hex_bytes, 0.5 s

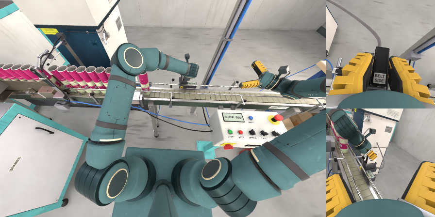R 420 382 432, -79 7 61, 53 -42 74, 87. L 156 522 609, 4 67 74, 100 0 -5, 21. Camera 657, 0 86 51, 100 0 0

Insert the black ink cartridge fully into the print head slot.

80080080080080080000A7AD80384E800800800EDD
